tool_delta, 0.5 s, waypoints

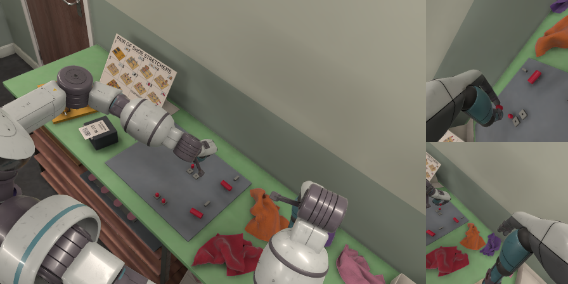R 345 845 516, 0 100 0, 46 0 89, 119, tips 21 -14 152, 30 130 154, 6 130 155. L 89 1164 953, -20 94 29, -75 4 -66, 1, tips 21 -43 153, 24 -73 155, 9 -56 78. Base. Camera 1303, 9 74 67, 99 -13 0

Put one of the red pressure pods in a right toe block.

R500500500 L500500500500500500499t501489496i502512496m500500500 B503509500
